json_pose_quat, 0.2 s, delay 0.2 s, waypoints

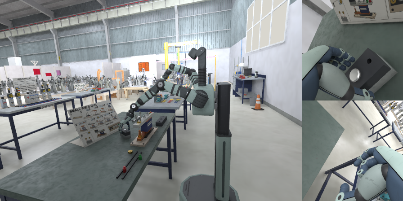R 510 -409 314, 0 0 -100, 98 -20 0, 26, tips 13 13 91, 13 66 91, 5 37 62, -8 34 55. L 645 282 54, 0 0 -100, -59 -81 0, 65, tips 13 -1 104, 17 -78 105, 3 -79 105, -11 -79 102. Base. Camera 50 1348 518, 31 -93 -19, -95 -31 -6
{"right": {"position": [0.510, -0.409, 0.314], "rotation": [0.002, 0.774, 0.633, 0.001], "gripper": 0.026, "thumb": [0.013, 0.013, 0.091], "index": [0.013, 0.066, 0.091], "middle": [0.005, 0.037, 0.062], "ring": [-0.008, 0.034, 0.055]}, "left": {"position": [0.645, 0.282, 0.054], "rotation": [0.002, -0.951, 0.308, -0.001], "gripper": 0.065, "thumb": [0.013, -0.001, 0.104], "index": [0.017, -0.078, 0.105], "middle": [0.003, -0.079, 0.105], "ring": [-0.011, -0.079, 0.102]}, "base": [0.000, 0.000, 0.000]}

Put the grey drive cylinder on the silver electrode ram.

{"right": {"position": [0.509, -0.409, 0.314], "rotation": [0.002, 0.774, 0.633, 0.000], "thumb": [0.013, 0.012, 0.091], "index": [0.013, 0.066, 0.092], "ring": [-0.008, 0.034, 0.056]}, "left": {"position": [0.646, 0.282, 0.047], "rotation": [0.002, -0.949, 0.315, 0.000], "gripper": 0.050, "thumb": [0.013, -0.010, 0.105], "index": [0.017, -0.070, 0.105], "middle": [0.003, -0.073, 0.105], "ring": [-0.011, -0.072, 0.102]}, "base": [0.000, 0.001, 0.000]}
